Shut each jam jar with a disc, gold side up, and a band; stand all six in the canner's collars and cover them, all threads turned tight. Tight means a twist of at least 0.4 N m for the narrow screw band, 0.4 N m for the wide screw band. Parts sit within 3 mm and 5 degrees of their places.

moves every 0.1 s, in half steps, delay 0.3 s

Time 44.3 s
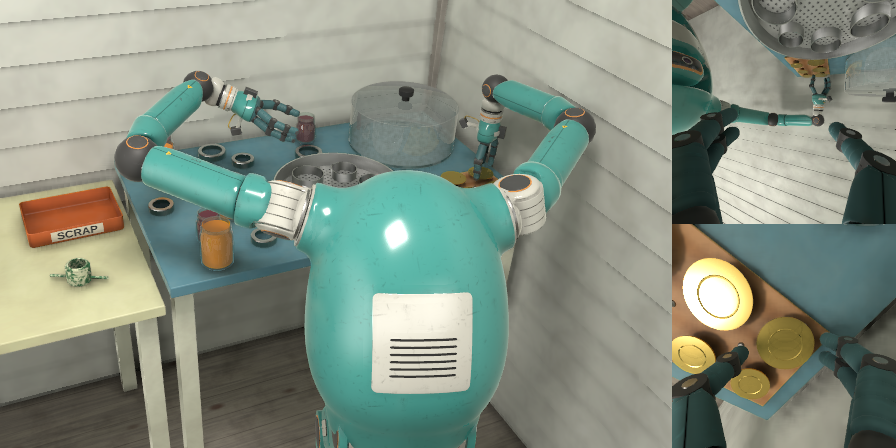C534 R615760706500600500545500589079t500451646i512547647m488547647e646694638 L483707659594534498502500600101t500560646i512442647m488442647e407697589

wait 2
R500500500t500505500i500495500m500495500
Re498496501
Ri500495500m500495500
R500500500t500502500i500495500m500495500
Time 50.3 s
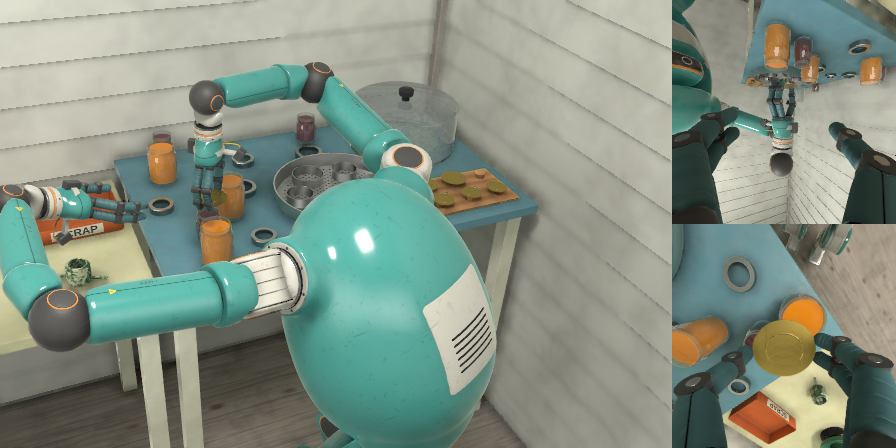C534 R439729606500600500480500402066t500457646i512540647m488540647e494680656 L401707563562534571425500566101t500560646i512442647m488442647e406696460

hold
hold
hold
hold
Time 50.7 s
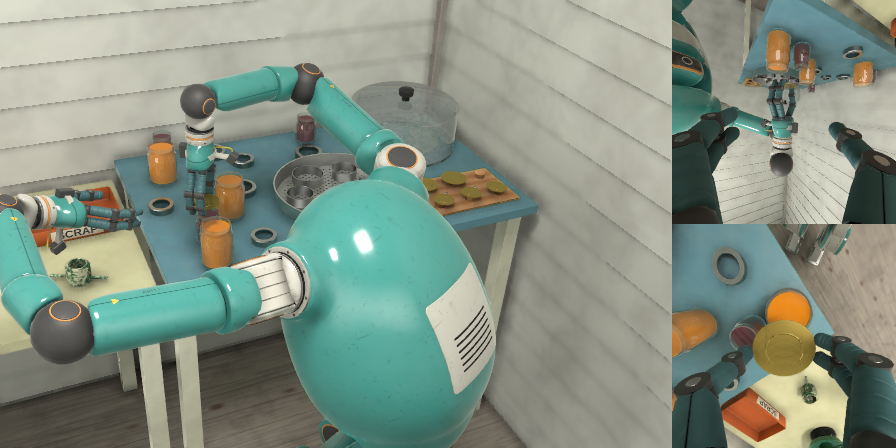C534 R437729604500600500482500402066t500457646i512540647m488540647e491680654 L400707560560534572423500564101t500560646i512442647m488442647e407696457

R512510493
R526522485
R529534482
R526542485
R515540493
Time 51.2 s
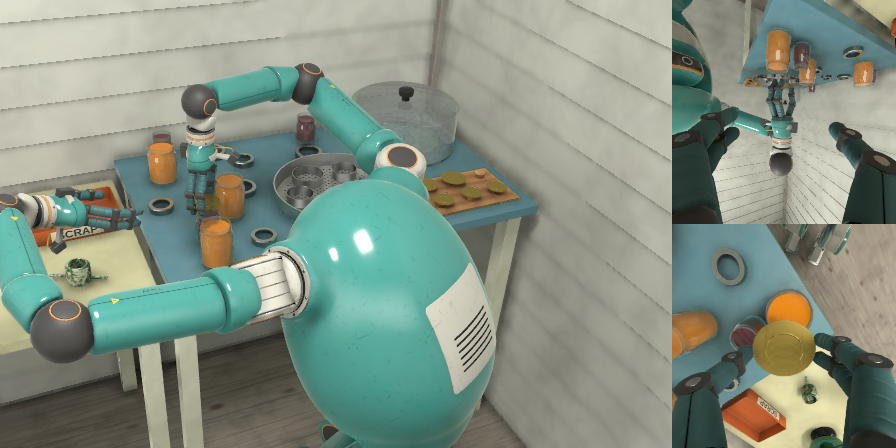C534 R439731603500600500482500402066t500457646i512540647m488540647e492681655 L400707560560534572423500564101t500560646i512442647m488442647e407696457

R506532498
R500522500
R499514498
hold
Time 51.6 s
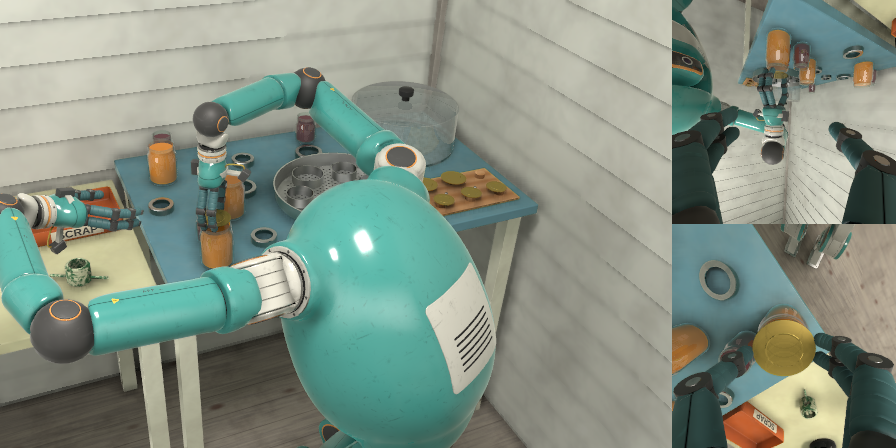C534 R443739600500600500482500402066t500457646i512540647m488540647e492685657 L400707560560534572423500564101t500560646i512442647m488442647e407696457

R500502500
hold
Rt500502500
Rt500501500
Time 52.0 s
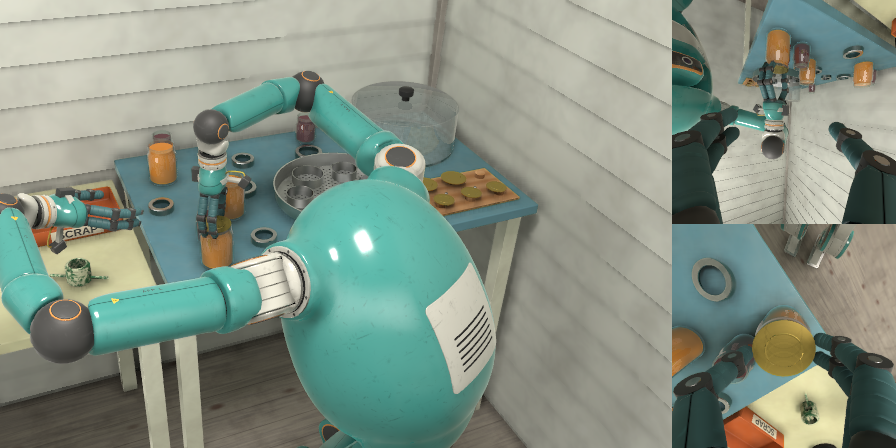C534 R443742600500600500482500402066t500457646i512540647m488540647e491686657 L400707560560534572423500564101t500560646i512442647m488442647e407696457

R500500500
Rt500499500i500501500m500501500
R500498500t500498500i500503500m500503500
R500494500t500496500i500504500m500504500
R500480500t500495500i500505500m500505500
R500466503t500491500i500510500m500510500
R502452519500494500500e515474503
R506444541500488500500e531470514
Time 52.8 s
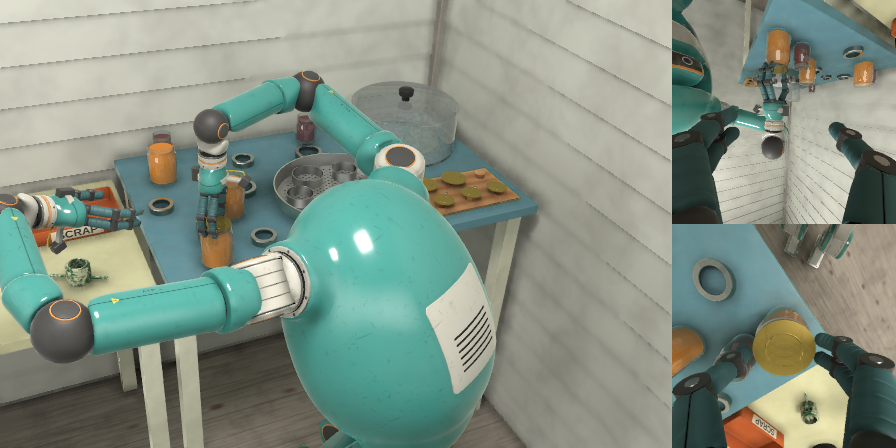C534 R443741600500600500482500402071t500454646i512543647m488543647e492685657 L400707560560534572423500564101t500560646i512442647m488442647e407696457

R509460574500482500500
R512484604500478500500
R515502620500478500500
R514504623500478500500
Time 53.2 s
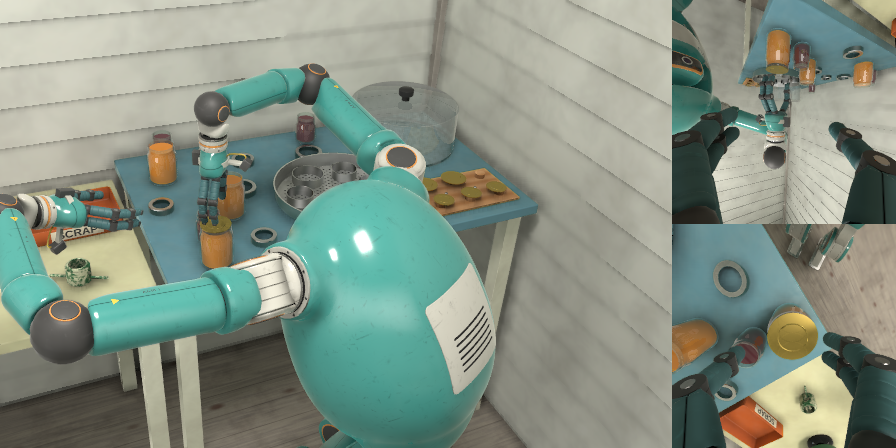C534 R444730607500600500488500401088t500447646i512552647m488552647e498681660 L400707560560534572423500564101t500560646i512442647m488442647e407696457

R514504623502476499500e563512532
R514506623502476499500e561508526
R513506621500478500500e554510521
R514508623500478500500e549512518
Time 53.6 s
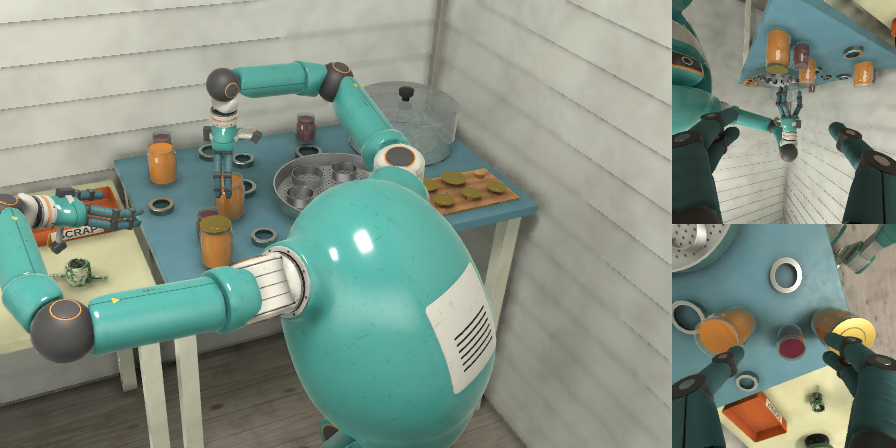C534 R448730633500600499505499400088t500446646i512552647m488552647e514685670 L400707560560534572423500564101t500560646i512442647m488442647e407696457

R514506623503476500500
R515514617503476500500
R511544595502476499500
R507572571500476500500
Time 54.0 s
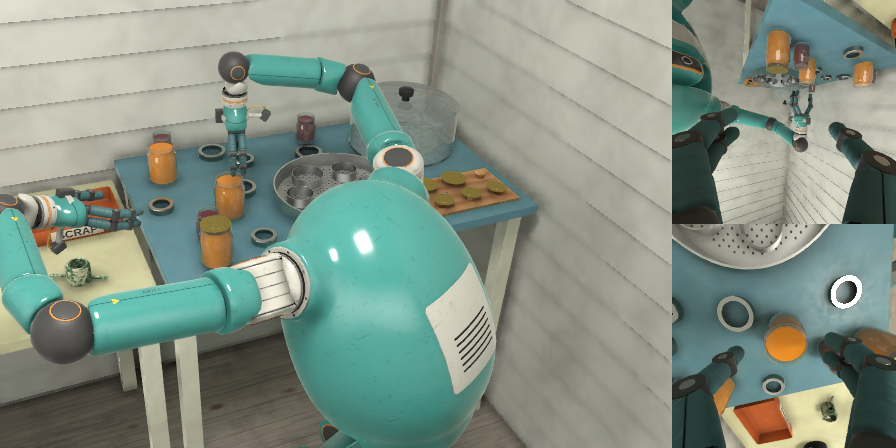C534 R451731660500600499522499403088t500446646i512552647m488552647e524687674 L400707560560534572423500564101t500560646i512442647m488442647e407696457

R504584538501478502500
R501578512503478500500e509524505
R499560498503482500500
R498538497500490500500
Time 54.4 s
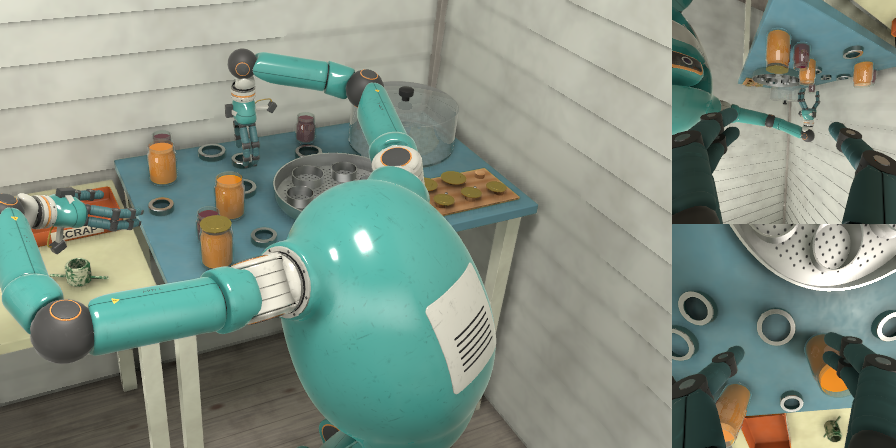C534 R454743679500600499539499408088t500446646i512552647m488552647e528694676 L400707560560534572423500564101t500560646i512442647m488442647e407696457

R499520498
hold
hold
hold
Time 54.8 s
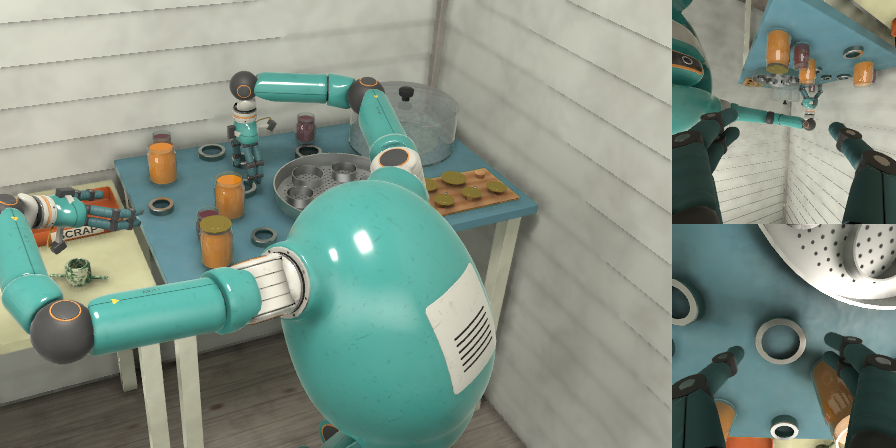C534 R454754680501600500549500413088t500446646i512552647m488552647e528697676 L400707560560534572423500564101t500560646i512442647m488442647e407696457

R493510501
R486524501
R483534501
R487538500
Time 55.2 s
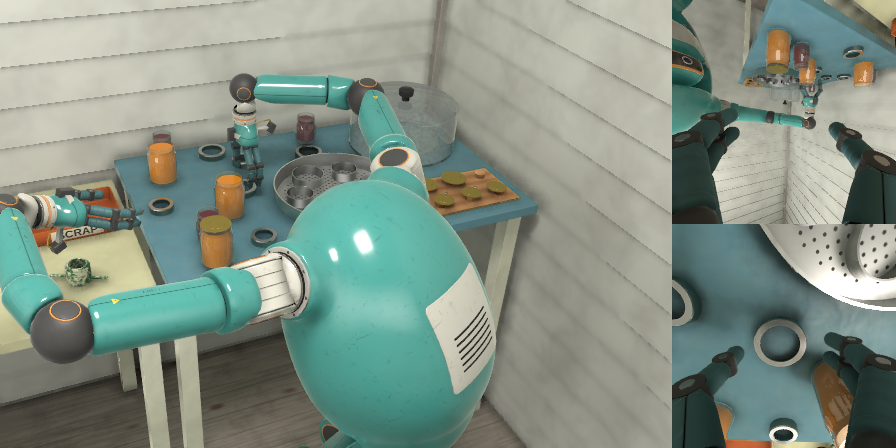C534 R453755680500600500549500413088t500446646i512552647m488552647e527697676 L400707560560534572423500564101t500560646i512442647m488442647e407696457

R493532501
R497524500501498502500
R500516500
R500510500
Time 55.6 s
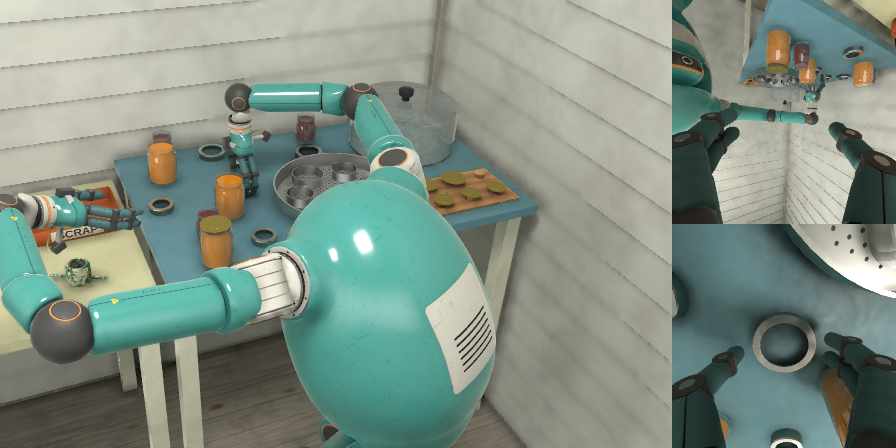C534 R450763680500600500549500413088t500446646i512552647m488552647e524701676 L400707560560534572423500564101t500560646i512442647m488442647e407696457

hold
hold
hold
Rt500510500i500492500m500492500
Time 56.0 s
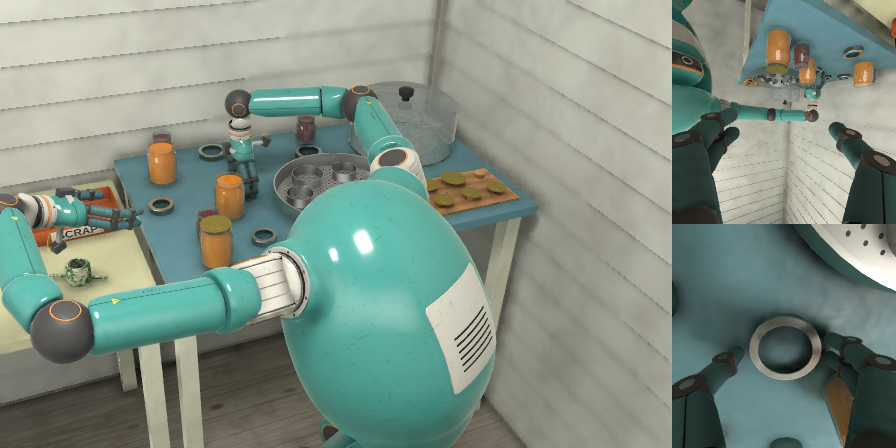C534 R450765680500600500550500413088t500446646i512552647m488552647e525702676 L400707560560534572423500564101t500560646i512442647m488442647e407696457

R503500500t500514500i500488500m500488500
Ri500488500m500488500
Rt500501500i500500499m500495500
Rt500499500i500497500m500498500
Rt500505500i500494500m500495500
Rt500511499i500490500m500491499
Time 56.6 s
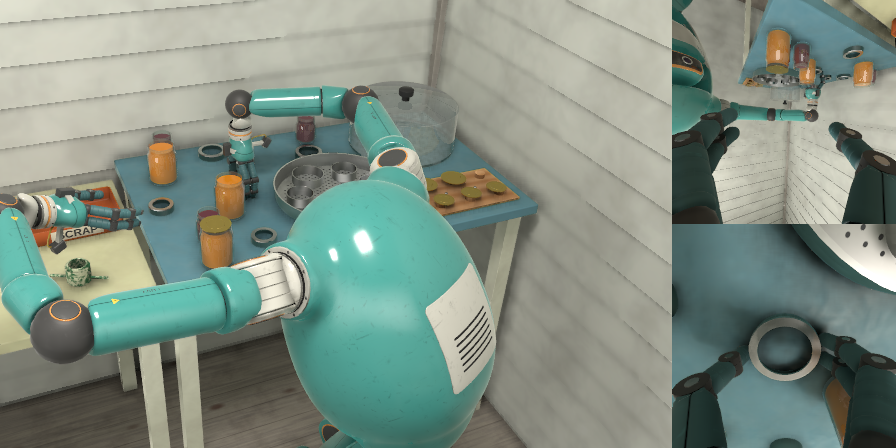C534 R451765680500600500550500413073t500454646i512545646m488544647e525702676 L400707560560534572423500564101t500560646i512442647m488442647e407696457

Rm500492499
Rt500514498i500488499m500489499
Rt500514498m500489499
hold
Rt500514499
hold
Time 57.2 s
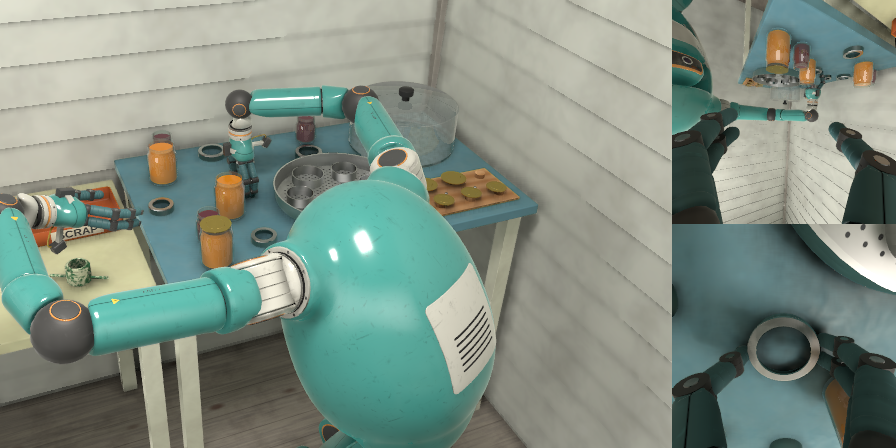C534 R451765680500600500550500413070t500455645i512543647m488542647e525702676 L400707560560534572423500564101t500560646i512442647m488442647e407696457

R500490500
R500472500
R500446500
R500422500e498466497
R500404490e501456494
R501390472e495454494
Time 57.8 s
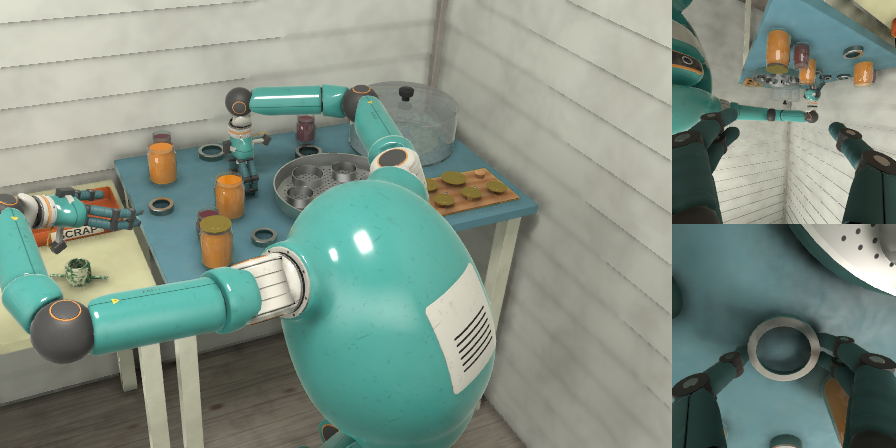C534 R451761680500600500550500413070t500455645i512543647m488542647e525700676 L400707560560534572423500564101t500560646i512442647m488442647e407696457

R500396442e490458490
R500422409e487466490
R499450384499496498500e481472489
R499476374499486498500
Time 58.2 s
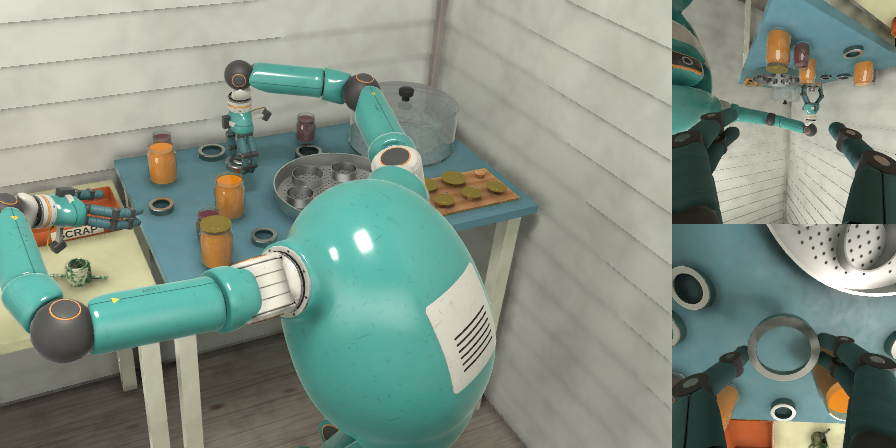C534 R451739675499600500550501413070t500455645i512543647m488542647e524690674 L400707560560534572423500564101t500560646i512442647m488442647e407696457

R498490370500464500500
R500498369500436500500
R500498369499416498500
R498498370499408498500e433494469
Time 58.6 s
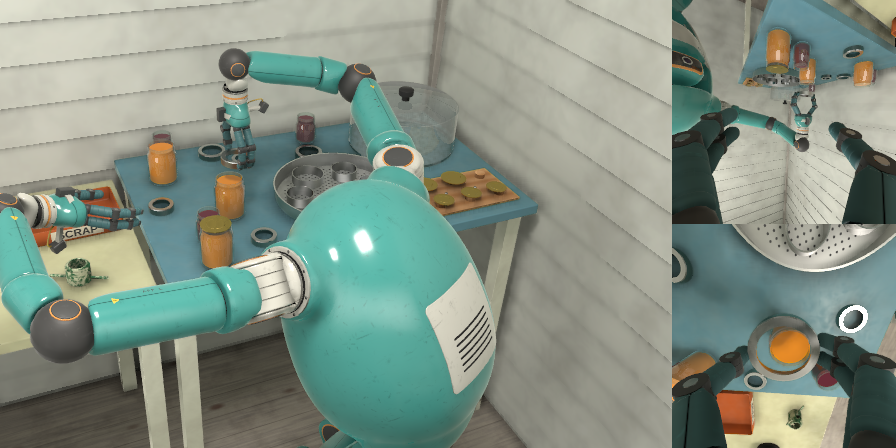C534 R450730650500600500557501418070t500455645i512543647m488542647e518686672 L400707560560534572423500564101t500560646i512442647m488442647e407696457

R497498381499406498500
R499498400499406498500
R500498424499418498500
R498498446500440500500
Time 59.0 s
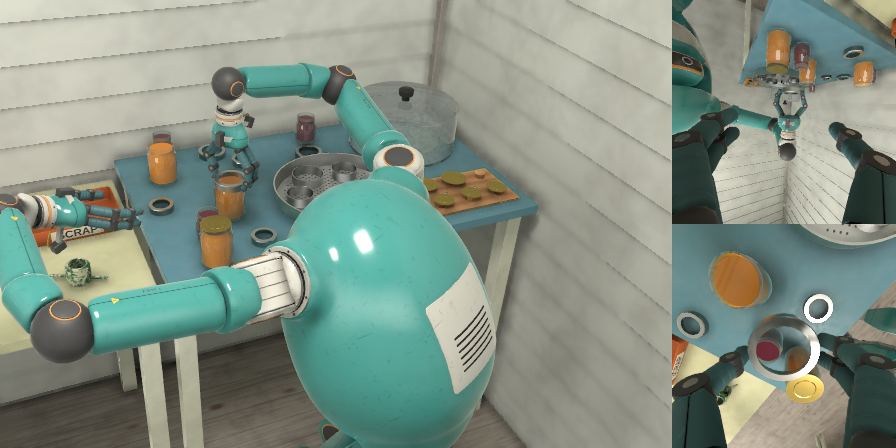C534 R449729621500600501595500468070t500455645i512543647m488542647e504685665 L400707560560534572423500564101t500560646i512442647m488442647e407696457

R500500467500464500500
R500500487
hold
R500500500498500501500
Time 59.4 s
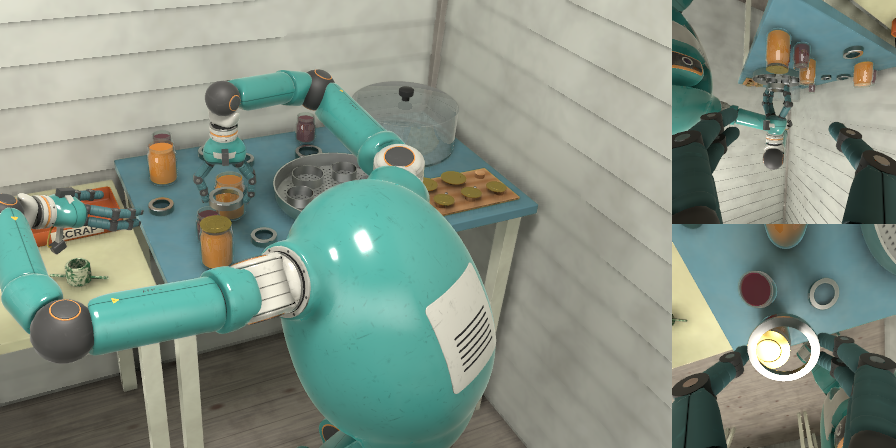C534 R449729606500600500598500522070t500455645i512543647m488542647e495687660 L400707560560534572423500564101t500560646i512442647m488442647e407696457

R500500500
hold
R494506495
R485514484e483500488
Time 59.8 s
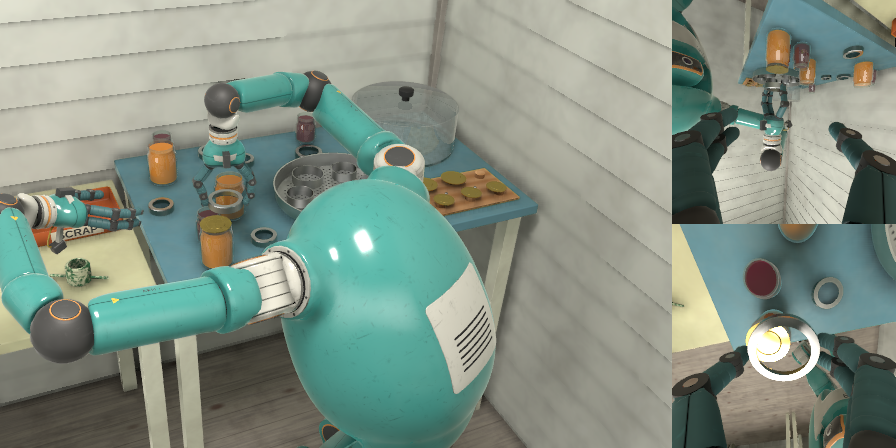C534 R449729605500600500597500525070t500455645i512543647m488542647e495687660 L400707560560534572423500564101t500560646i512442647m488442647e407696457

R478528479e477508483
R477540477e474518482
R481544482e480518487
R491536492500500500500e492514496
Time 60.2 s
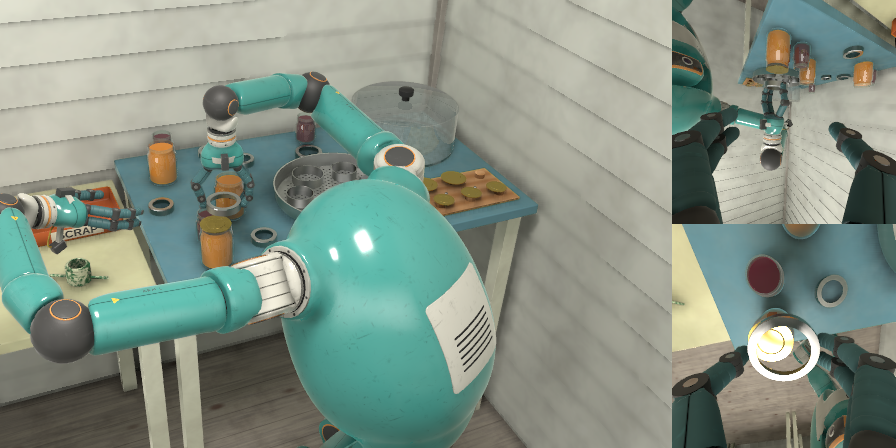C534 R447731602500600500597500525070t500455645i512543647m488542647e492688658 L400707560560534572423500564101t500560646i512442647m488442647e407696457

R499526498e500512503
R500518500e498512501
R500510500
hold
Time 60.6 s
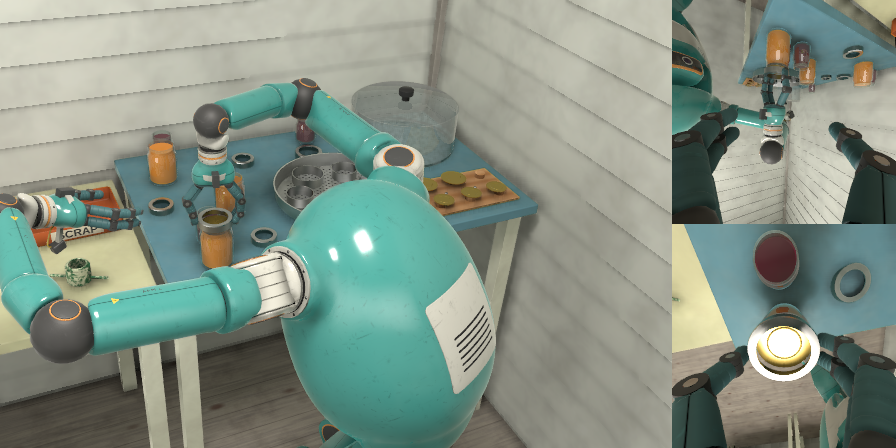C534 R444739599500600500597500525070t500455645i512543647m488542647e490691657 L400707560560534572423500564101t500560646i512442647m488442647e407696457

hold
R500506500500508500500
R500510500500516500500
R500512500500528500500
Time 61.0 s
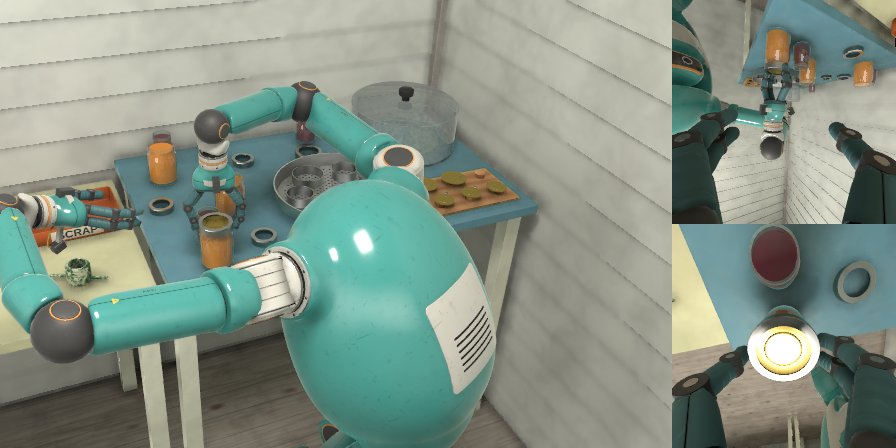C534 R444741599500600500597500525070t500455645i512543647m488542647e490692657 L400707560560534572423500564101t500560646i512442647m488442647e407696457

R500514500500542500500
R498514501500566500500
R498514501499590498500
R498514501499602498500e503490500
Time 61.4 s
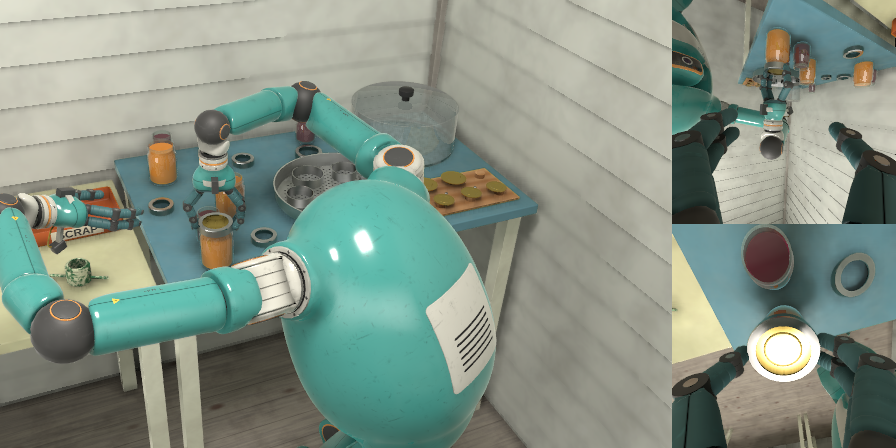C534 R444741599499600500600501509070t500455645i512543646m488542646e490692657 L400707560560534572423500564101t500560646i512442647m488442647e407696457

R498514501500604500500
R498514501500602500500
R500512503500602500500
R500514503500604500500e504492502
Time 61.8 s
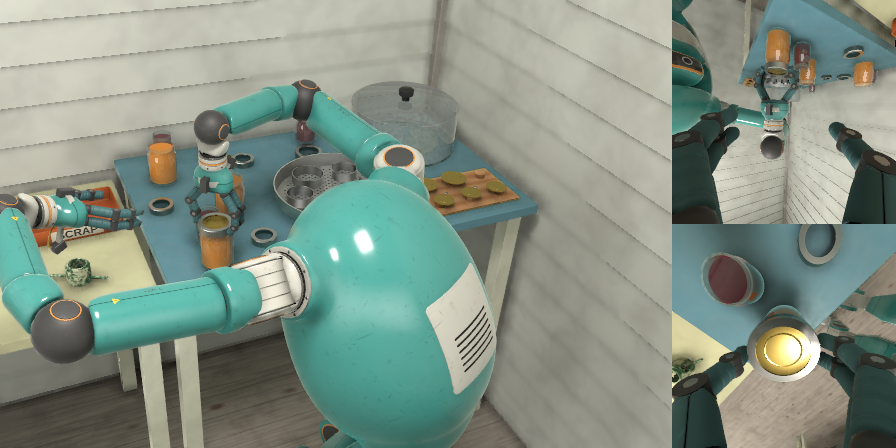C534 R443742599500600500584500446070t500455645i512543646m488542646e490690657 L400707560560534572423500564101t500560646i512442647m488442647e407696457

R500514503500604500500e502490499
R500514503500602500500e503490500
R500514503499602498500e501492502
R500514503499602498500e502494499
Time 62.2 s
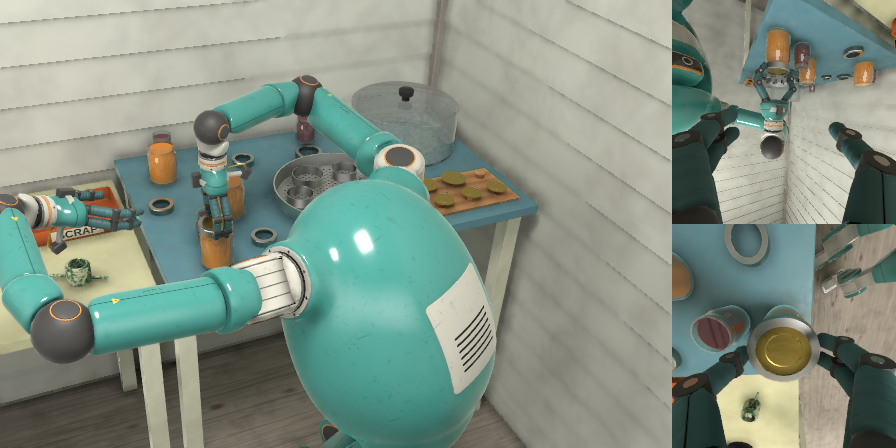C534 R443742600499600500522500403070t500455645i512543646m488542646e491687657 L400707560560534572423500564101t500560646i512442647m488442647e407696457

R501514502500604500500e502492499
R502514503500604500500e504488499
R502514503500604500500
R501514502500604500500
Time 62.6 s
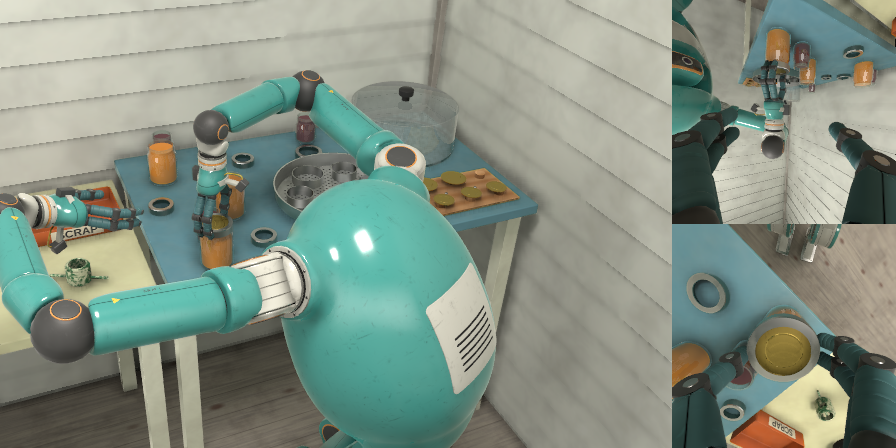C534 R443742600500600500448500414070t500455645i512543646m488542646e492684657 L400707560560534572423500564101t500560646i512442647m488442647e407696457

R501514502498602501500
R501514502498602501500e504488499
R503514500499604498500e502486496
R503514500500604500500e503488498
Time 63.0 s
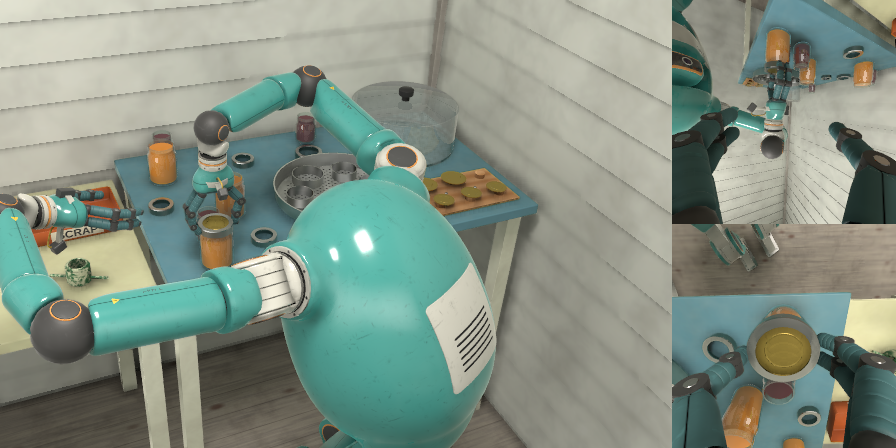C534 R443742600499600500403500475070t500455645i512542646m488542646e492682656 L400707560560534572423500564101t500560646i512442647m488442647e407696457

R503514500500602500500e503488498
R503514500498598501500e504490499
R503514500500594500500e503488498
R503514500500576500500
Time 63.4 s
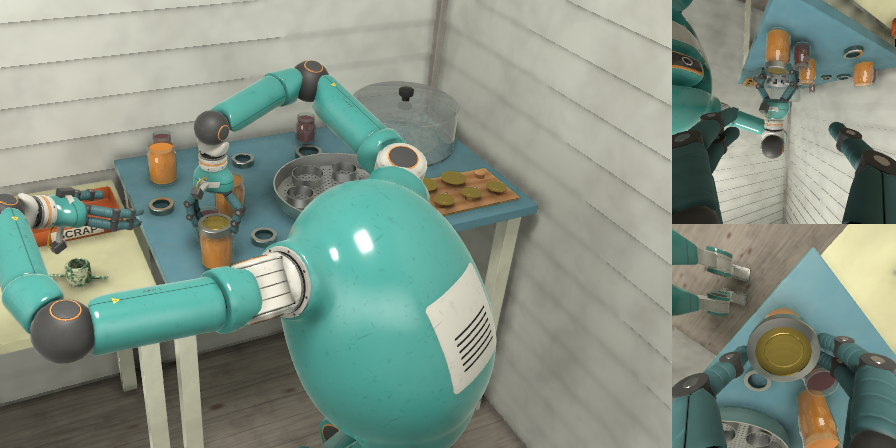C534 R444742600500600500413500549070t500455645i512543646m488542646e493677655 L400707560560534572423500564101t500560646i512442647m488442647e407696457

R500514500500556500500
R501512502502530499500
R501512502502510499500
hold
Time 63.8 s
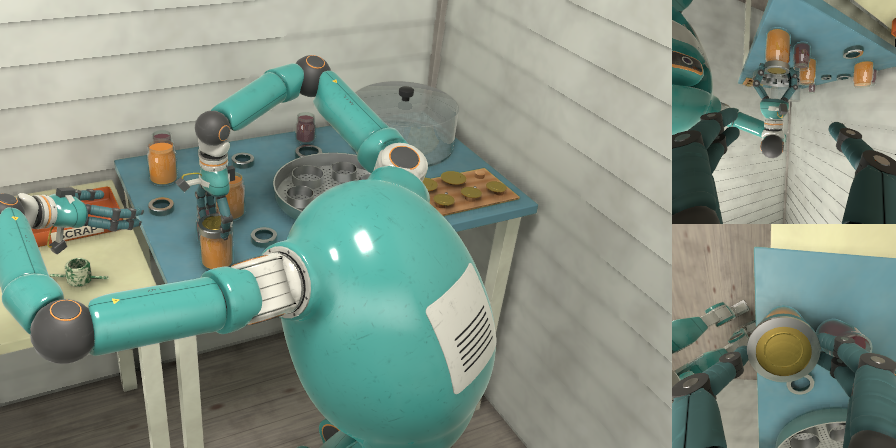C534 R444742600499600500458500591070t500455645i512543646m488542646e494675655 L400707560560534572423500564101t500560646i512442647m488442647e407696457

hold
R501498502
R501484502502494499500
R500474500500468500500
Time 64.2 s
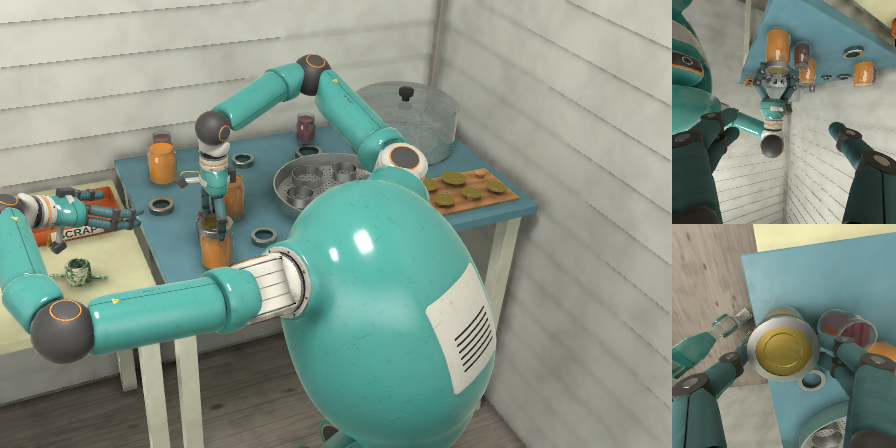C534 R444742600499600500466500594070t500455645i512543646m488542646e494675655 L400707560560534572423500564101t500560646i512442647m488442647e407696457

R500468500500440500500
R500468500500418500500e503496500
R498466501500404500500
R498466501500400500500
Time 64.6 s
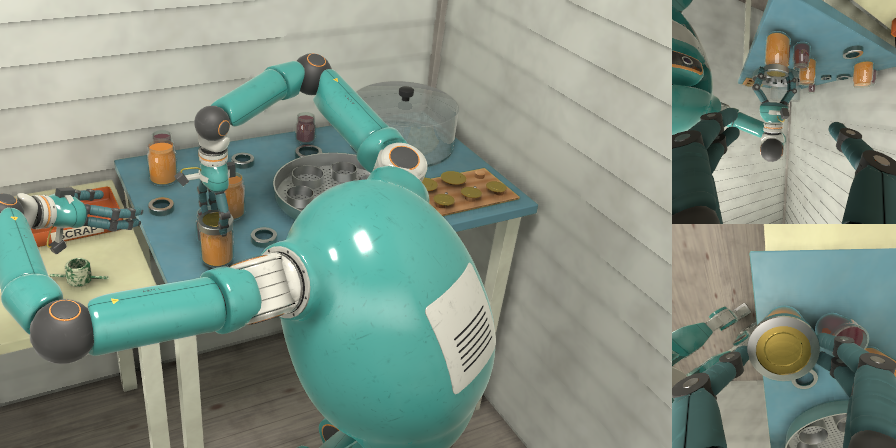C534 R444738600500600500445500583070t500455645i512543646m488542646e495674655 L400707560560534572423500564101t500560646i512442647m488442647e407696457

R500470503502398499500
R500470503502398499500e498504501
R500470503500398500500e500500500
R500470503500396500500
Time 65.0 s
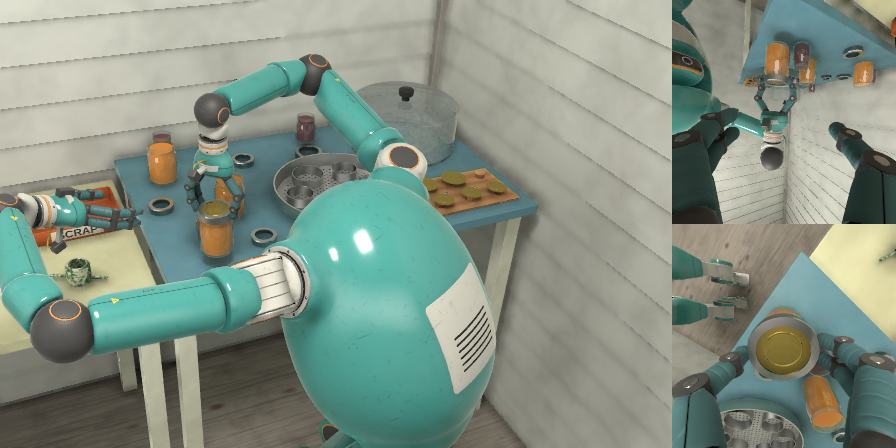C534 R444731601500600500403500524070t500455645i512543646m488542646e494675655 L400707560560534572423500564101t500560646i512442647m488442647e407696457

R499470506502396499500
R499470506502398499500
R499470506502398499500e497504500
R498470507500398500500e496504498
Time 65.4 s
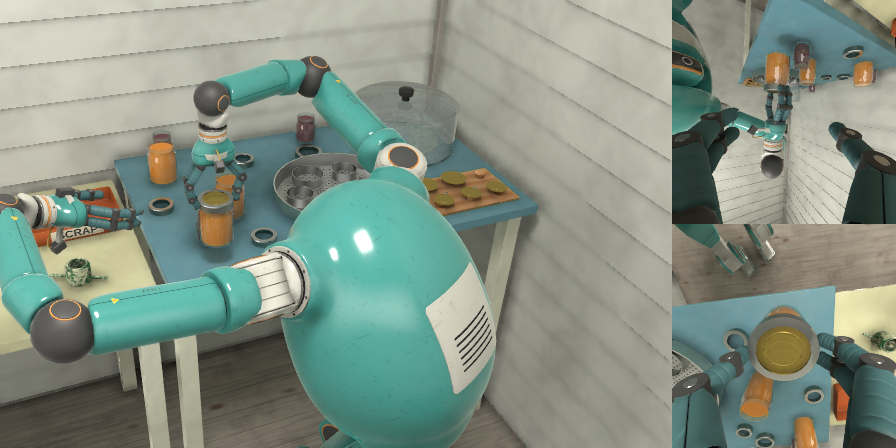C534 R444725601500600500414500448070t500455645i512543646m488542646e494677655 L400707560560534572423500564101t500560646i512442647m488442647e407696457

R498470507500398500500e502494499
R499472508502398499500e506484498
R500472510502396499500e513472497 L501500502
R499474511500396497500e509476495 L511506514
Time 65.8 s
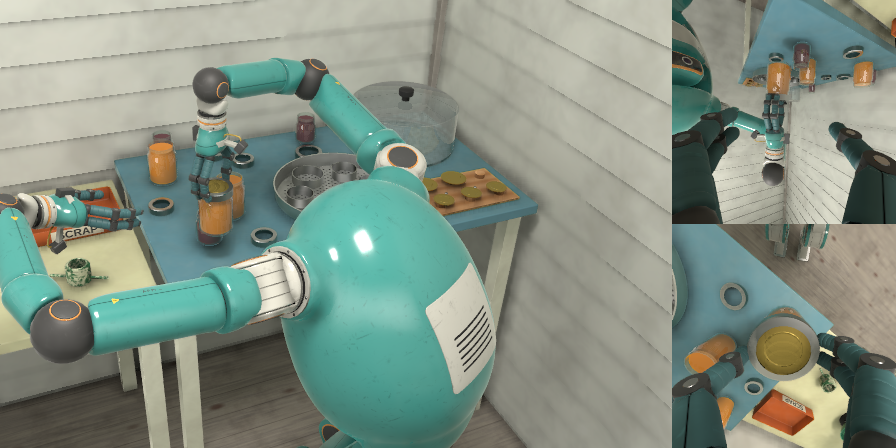C534 R443718603500600499475499403070t500455645i512543646m488542646e494677655 L400707560560534572423500564101t500560646i512442647m488442647e407696457

R497470512502398499500e510478497 L525508529
R499472511500398500500e512474496 L540514548
R499472511500398500500e510480497 L553518565
R499472511500398500500e511476494 L566522583
